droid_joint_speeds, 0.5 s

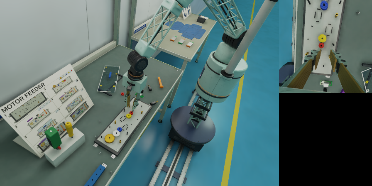R joints -60 53 98 -1 29 -30, 444 700 879, 0 0 -100, 100 0 0, 35. Torso joints 219. Base. Camera 113 1393 1705, 28 -68 -68, -86 -49 13

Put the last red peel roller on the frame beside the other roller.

[0.28, -0.01, 0.06, 0.00, -0.05, -0.28, 0.80, 0.000, 0.000, 0.000, 0.000]
